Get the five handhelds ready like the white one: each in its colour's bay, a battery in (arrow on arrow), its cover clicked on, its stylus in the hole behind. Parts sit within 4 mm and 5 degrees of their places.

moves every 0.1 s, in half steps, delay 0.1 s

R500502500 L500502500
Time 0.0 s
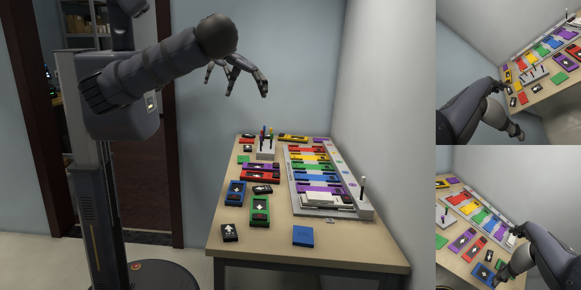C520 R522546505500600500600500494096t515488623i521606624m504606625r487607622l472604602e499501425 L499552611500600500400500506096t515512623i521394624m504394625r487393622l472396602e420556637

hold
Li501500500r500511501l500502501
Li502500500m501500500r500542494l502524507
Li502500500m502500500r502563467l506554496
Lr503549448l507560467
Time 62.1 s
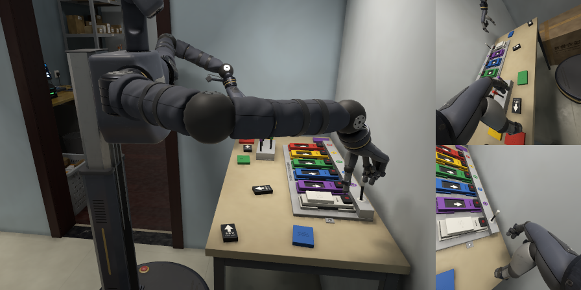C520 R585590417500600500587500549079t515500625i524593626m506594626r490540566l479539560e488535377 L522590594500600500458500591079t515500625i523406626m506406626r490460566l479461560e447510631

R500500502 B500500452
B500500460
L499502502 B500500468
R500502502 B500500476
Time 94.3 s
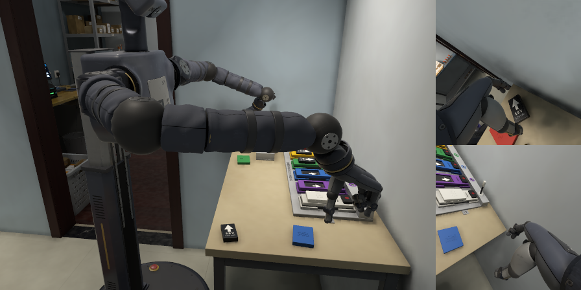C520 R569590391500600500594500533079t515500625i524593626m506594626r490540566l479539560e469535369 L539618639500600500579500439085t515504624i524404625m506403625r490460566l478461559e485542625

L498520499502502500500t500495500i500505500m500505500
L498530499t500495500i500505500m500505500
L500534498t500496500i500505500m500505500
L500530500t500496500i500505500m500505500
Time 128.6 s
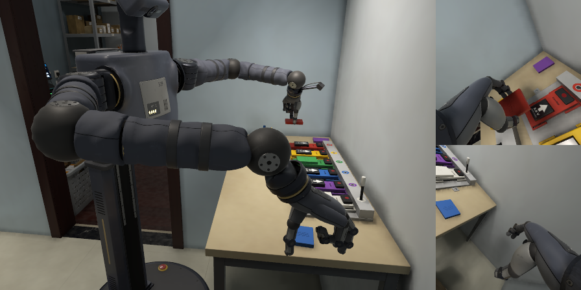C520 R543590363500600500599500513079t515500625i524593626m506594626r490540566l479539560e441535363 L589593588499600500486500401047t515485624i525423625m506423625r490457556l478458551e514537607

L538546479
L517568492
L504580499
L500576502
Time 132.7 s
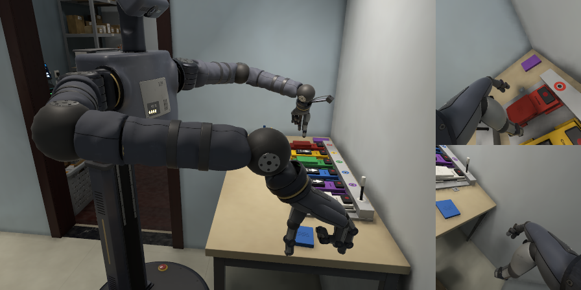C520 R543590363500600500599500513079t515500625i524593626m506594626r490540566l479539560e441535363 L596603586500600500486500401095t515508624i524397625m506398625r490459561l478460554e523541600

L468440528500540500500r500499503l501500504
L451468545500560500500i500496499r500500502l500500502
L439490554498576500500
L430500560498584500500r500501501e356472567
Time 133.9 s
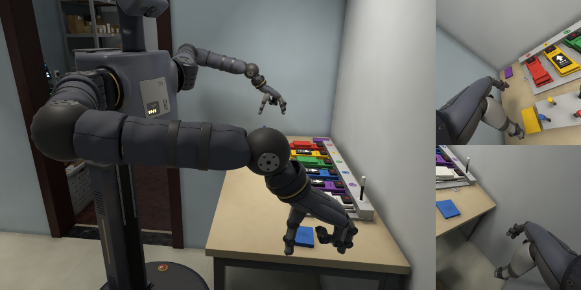C520 R543590363500600500599500513079t515500625i524593626m506594626r490540566l479539560e441535363 L562591615500600500400500503096t515510624i524397625m506396625r490460566l479461560e461523622

L489588513500518500500
L497600505
L500594500
L500578498
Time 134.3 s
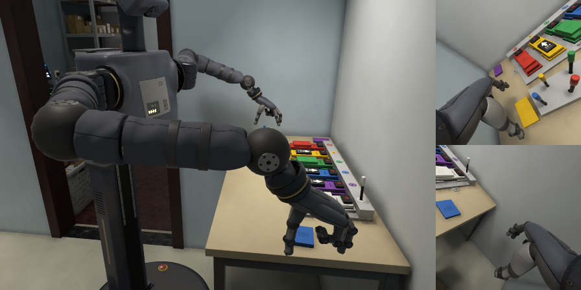C520 R543590364500600500599500513079t515500625i524593626m506594626r490540566l479539560e441535363 L560607617500600500401500514096t515510624i524397625m506396625r490460566l479461560e463527623

L498550500
L498524500
L498510500
hold
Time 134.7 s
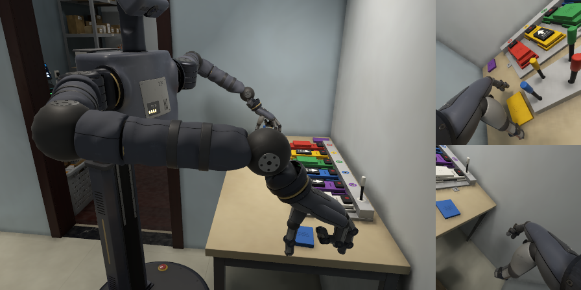C520 R543590364500600500599500513079t515500625i524593626m506594626r490540566l479539560e441535363 L560619617500600500401500514096t515510624i524397625m506396625r490460566l479461560e468530623

hold
L502502500t500498500m500501500
L502510500t500493500i500504500m500505500
L500518500m500505500
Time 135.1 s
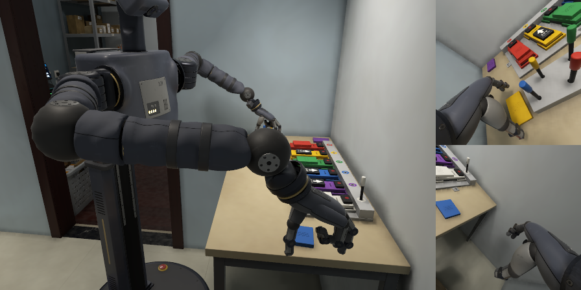C520 R543590363500600500599500513079t515500625i524593626m506594626r490540566l479539560e441535363 L560619617500600500401500514096t515508624i524397625m506397625r490460566l479461560e469530623

L500528502t500494500i500504500m500505500
L500534502t500493500i500505500m500505500
L502530500t500493500i500505500m500505500
L500524500t500493500i500505500m500505500
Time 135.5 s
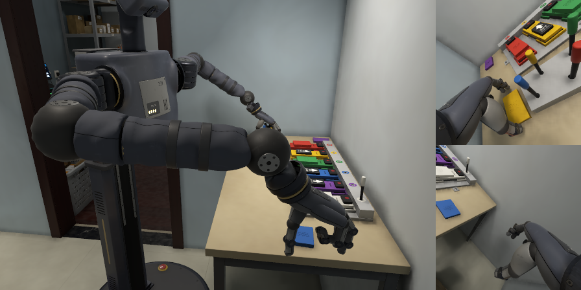C520 R543590363500600500599500513079t515500625i524593626m506594626r490540566l479539560e441535363 L560625617500600500401500514080t515499624i524404626m506404625r490460566l479461560e472532623

L500514500t500498500i500505500m500505500
Lt500497500i500501500m500501500
Lt500479500i499508501m500508500r500500499l500500499
Lt502461495i499517501m500517499r500500497l501500497
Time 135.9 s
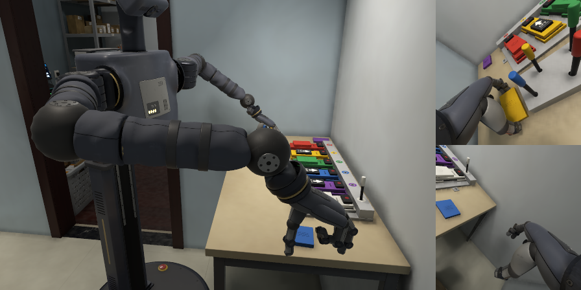C520 R543590363500600500599500513079t515500625i524593626m506594626r490540566l479539560e441535363 L560627617500600500401500514076t515498624i524407625m506407625r490460566l479461560e472533623

Lt504449488i498525499m500524496
Lt504451488m500525496r500500497l501499497
Li498526499r500500497l501500497
Lt504451487m499526496r500500497l500500498
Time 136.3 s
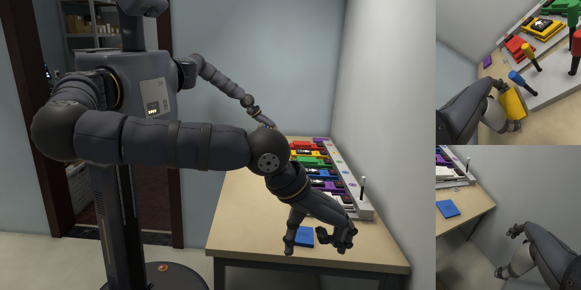C520 R543590363500600500599500513079t515500625i524593626m506594626r490540566l479539560e441535363 L560627617500600500401500514072t515494624i523407626m506407625r490460563l479461556e472533623

Lr500500497l500500498
L500496500
L500482500r500499497l500499498
L500452500e469490501
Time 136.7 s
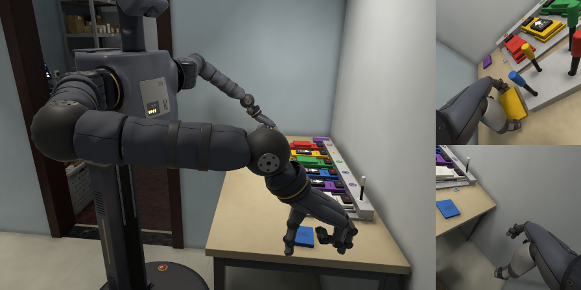C520 R543590363500600500599500513079t515500625i524593626m506594626r490540566l479539560e441535363 L560626617500600500401500514071t515493625i523407626m506407625r491460559l479461553e471532623

L500422500
L500400500r499499499l500499499
L501392496
L508392482
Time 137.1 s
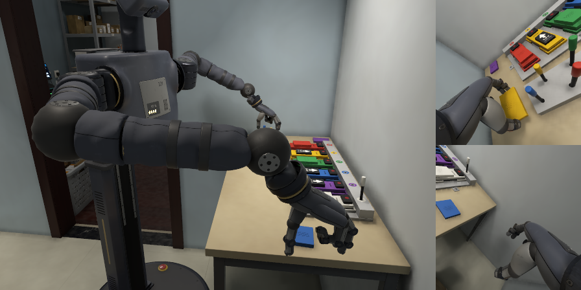C520 R543590363500600500599500513079t515500625i524593626m506594626r490540566l479539560e441535363 L560611617500600500401500514071t515493625i523407626m506407625r490459557l479460552e465529623

L518396465i499526499r500499499l500499499
L535416440
L549440414e545492500
L561470395
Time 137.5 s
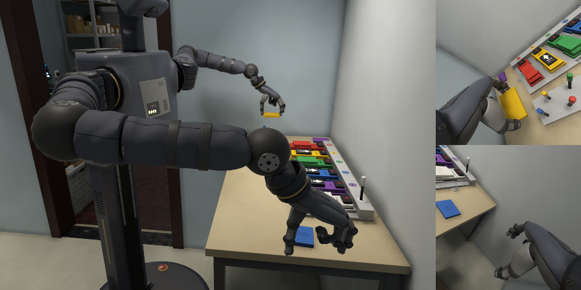C520 R543590363500600500599500513079t515500625i524593626m506594626r490540566l479539560e441535363 L566587607500600500401500514071t515493625i523407626m506407625r490458556l478458551e467522622

L568490387
L567500383
L565504384
L562506389
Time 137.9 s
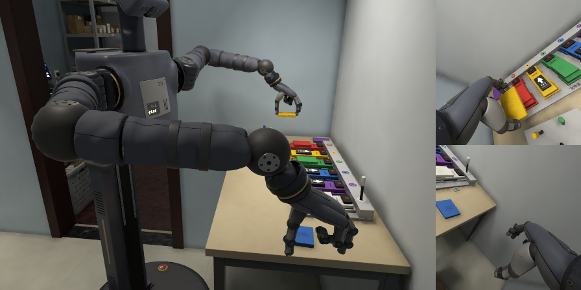C520 R543590363500600500599500513079t515500625i524593626m506594626r490540566l479539560e441535363 L578584586499600500401499514071t515493625i523407626m506407625r490458556l478458551e482524621

L556510398500500498500
L544530424
L529554450
L514580474
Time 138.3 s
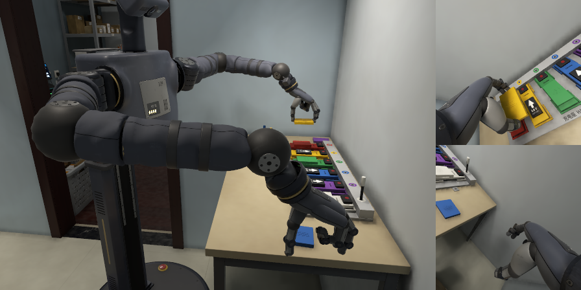C520 R543590363500600500599500513079t515500625i524593626m506594626r490540566l479539560e441535363 L590587564500600500401500514071t515493625i524407626m506407625r490458556l478458551e501532615

L504600491
L500598498
L500584500
L500554502
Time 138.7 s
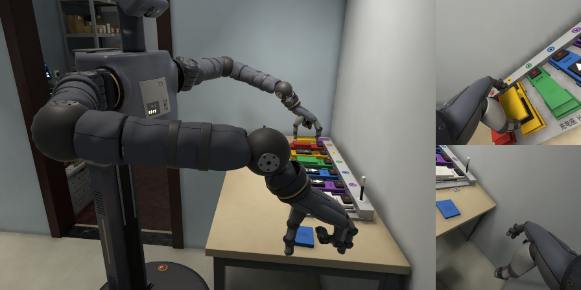C520 R543590364500600500599500513079t515500625i524593626m506594626r490540566l479539560e441535363 L592606560500600500401500514071t515493625i524407626m506407625r490458556l478458551e507536612

L498528500
L498510500
hold
hold
